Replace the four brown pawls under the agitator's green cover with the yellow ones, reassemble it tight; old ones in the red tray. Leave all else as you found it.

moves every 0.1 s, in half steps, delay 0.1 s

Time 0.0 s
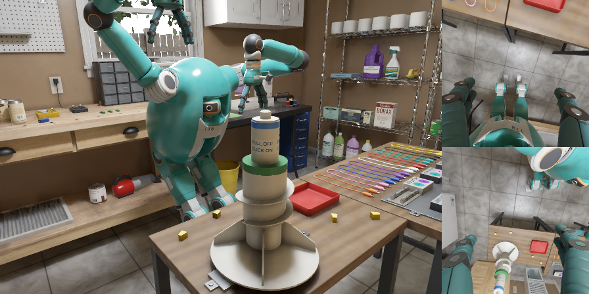C517 R462485493501600499568500574126t500425646i512574647m488574647e400464513 L529548535500600500432499426126t500575645i512426647m488426647e585506584

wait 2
R497500497501500498500
R494500493501500496500
R493500487502500493500
R492500484503500489500
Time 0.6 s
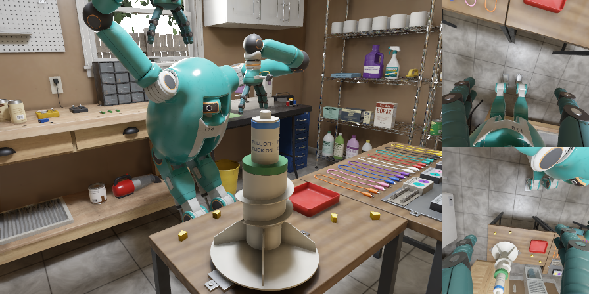C517 R461485493503600500568498574126t500425646i512574647m488574647e399465513 L530548535500600500432499426126t500575645i512426647m488426647e585506584

R488500478505498486500e481522484
R487502474504498484500e479526483
R486504471506498482500e479534475
R489508468508496481500e479540468
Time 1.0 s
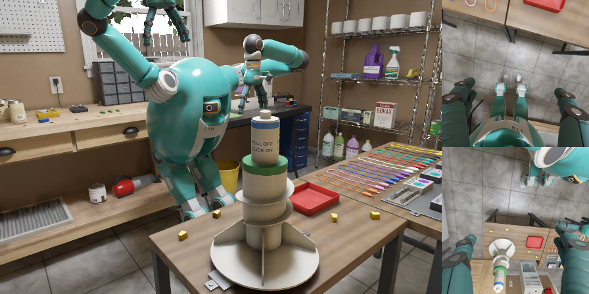C517 R459485488513599503566489574126t500425646i512574647m488574647e395470509 L529548535500600499432499426126t500575645i512426647m488426647e585506584

R493510465507494480500e485542465
R496512462507492480500e487548460
R503516462509490479500e494550454
R513518462509488479500e502550452
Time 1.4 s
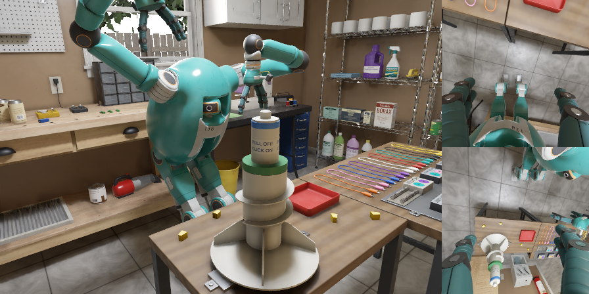C517 R458487481527596510560475576126t500425646i512574647m488574647e392480501 L529548535500600500432499426126t500575645i512426647m488426647e585506584

R523518461509488479500e512550449
R532518465509486479500e521550445
R544516470508482481500e531546444
R556514475504480484500
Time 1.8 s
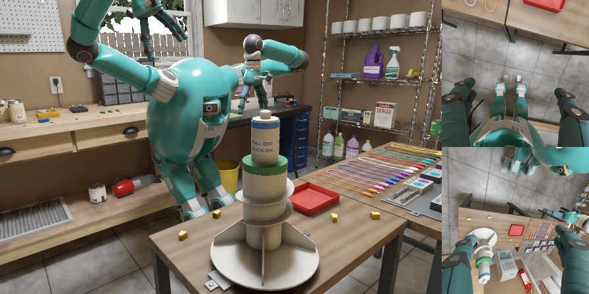C517 R463490473541589520547460579126t500425646i512574647m488574647e394491490 L529548535500600499432499426126t500575645i512426647m488426647e585506584

R565512481502478485500e553532449
R576506489501476487500e562520453
R585500501499474490500e573510456
R596498510496470491500e584504459
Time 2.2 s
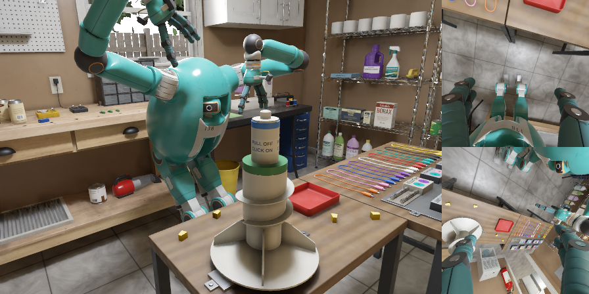C517 R479493469546583531525454585126t500425646i512574647m488574647e410498475 L529548535500600500432500426126t500575645i512426647m488426647e585506584

R607502515492466494500e593494468
R619512519489460497500e603484475
R624526523485456500500e608480484
R621536528484456502500e608482493
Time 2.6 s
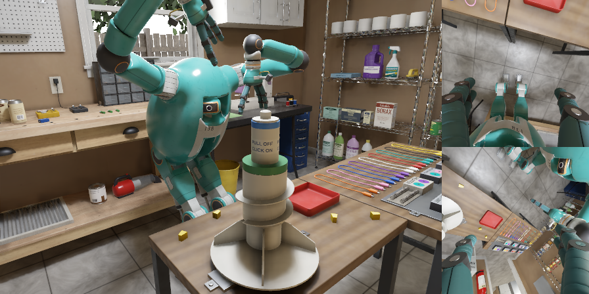C517 R504494472539584538498459591126t500425646i512574647m488574647e433495470 L529548535500600500432500426126t500575645i512426647m488426647e585506584

R614540532482456503500e606482501
R607538536478456504500e599476514
R597538539477458506500e595472523
R587534539475462507500e584470530
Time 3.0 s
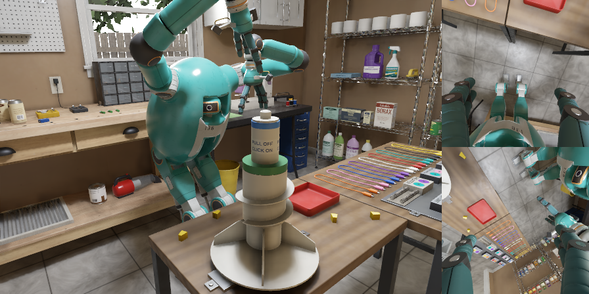C517 R528503480523591536468472591126t500425646i512574647m488574647e456490472 L529548535500600500432500426126t500575645i512426647m488426647e585506584

R576528538474464505500e577468534
R565526537475466507500e570470538
R557524535477470506500e564470539
R549520529477472506500e554474540
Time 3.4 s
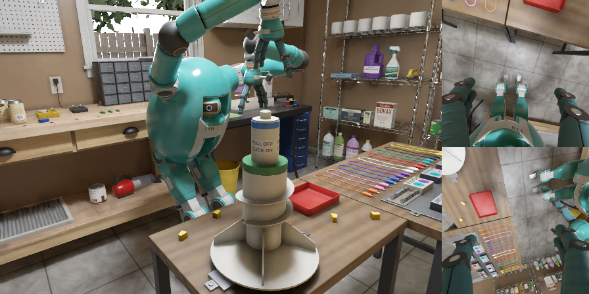C517 R544509488509597522445486583126t500425646i512574647m488574647e472483480 L529548535500600500432500426126t500575645i512426647m488426647e585506584

R541514524479476506500e547478537
R534510520481480505500e542482535
R527510516483482505500e533484531
R521506511486484504500e524486527
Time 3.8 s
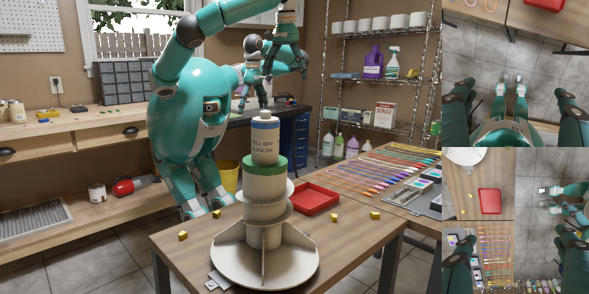C517 R552513493502600508432496573126t500425646i512574647m488574647e481479488 L529548535500600500432499426126t500575645i512426647m488426647e585506584

R515502509488490501500
R510502506492494500500
R505502503496496501500
hold
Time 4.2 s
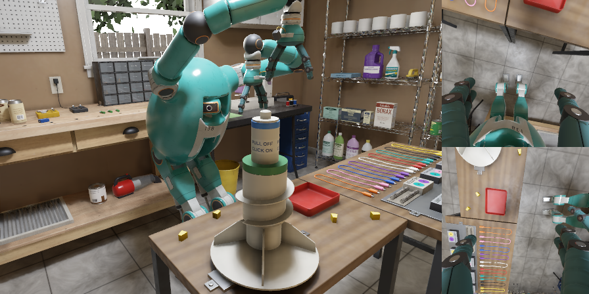C517 R555513494500600500427500568126t500425646i512574647m488574647e484478491 L529548535500600500432499426126t500575645i512426647m488426647e585506584

R500500500
hold
hold
L523488510500494500500t500494500i500506500m500506500e513474528
L551476522500488500500t500488500i500512500m500512500e526462553
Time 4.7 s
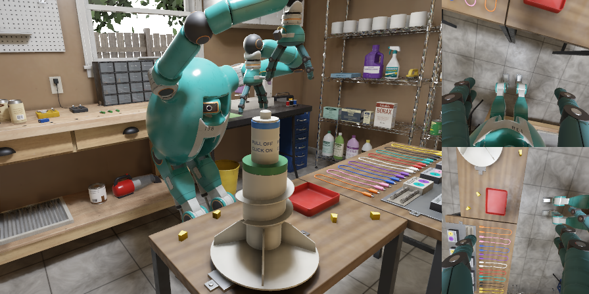C517 R555513494500600500426500568126t500425646i512574647m488574647e484478491 L531547536500600500434500425126t500574646i512427647m488427647e586504586

Re500498500 L573466533500484500500t500488500i500512500m500512500e533460572
R503500505t500504500i500496500m500496500 L587460539500480500500t500490500i500511500m500511500e532460585
R520502520t500512500i500488500m500488500 L594456542500478500500t500493500i500511500m500511500e531472587
R540500541 L594454542500478500500t500495500i500511500m500511500e525484578
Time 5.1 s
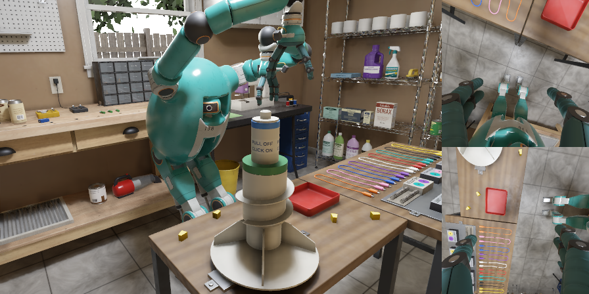C517 R557513496500600500427500568122t500430646i512569647m488569647e486478492 L550538543500600499445499416101t500560646i512442647m488442647e593496604

R558500563t500510499i500489499m500489499 L596456543502476499500t500495500i500511500m500511500e517476580
R564500572t500507499i500490499m500490499 L595458541502476499500t500494500i500511500m500511500e508470579
R555498562t500506500i500489500m500489500 L594456542500478500500t500493500i500511500m500511500e505476573
R541502545t500506500i500488500m500488500 L594456542500478500500t500492500i500511500m500511500e499474566
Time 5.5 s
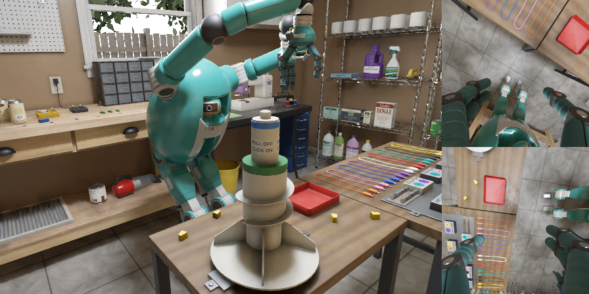C517 R568513508500600500426500568099t500440645i512557646m488557646e496478502 L568530551500600500459499409084t500555646i512453647m488453647e596492617

R520498522t500506500i500489500m500489500 L591454538502478499500t500491500i500512500m500512500e496476557
R506500507t500507500i500495500m500495500 L588458537502480499500t500491500i500512500m500512500e494480547
Rt500508500i500496500m500496500 L572468531499484498500t500491500i500505500m500505500e493482535
Rt500509500 L549476522499488498500t500491500i500505500m500505500e493486522
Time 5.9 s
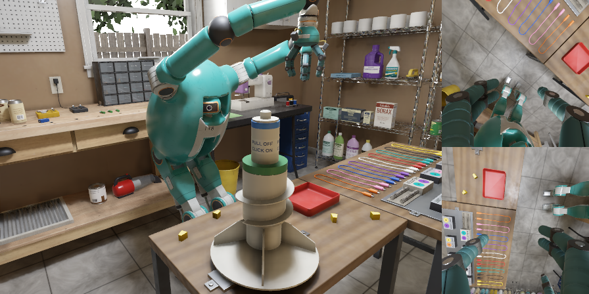C517 R572513513500600500426500568080t500448646i512546646m488546646e502479509 L590520561499600500475500403059t500544646i512467647m488467647e595487632

Ri500491500m500491500 L526486512t500489500i500504500m500504500e498494507
Rt500499500i500499500m500499500 Lt500496500i500501500m500501500
Rt500500501i500498500m500498500 Lt500490498i500510498m500510498
Rt500501500i500503500m500503500 Lt500496500i500501500m500501500
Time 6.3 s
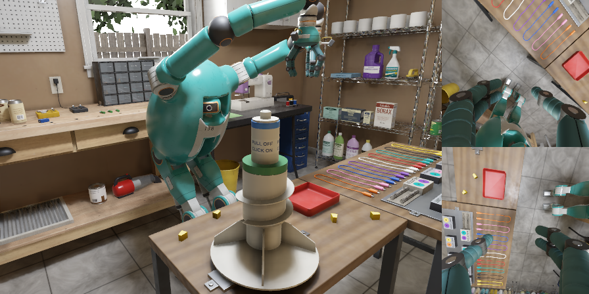C517 R572513513500600500426500568073t500452646i512542647m488542647e502479509 L593518562500600500478500403047t500535646i512471647m488471647e594486633

Lt500491498i500507499m500507499
L500500500500498500500t500499500i500497500m500497500 B501498499
B504494498
B507490496
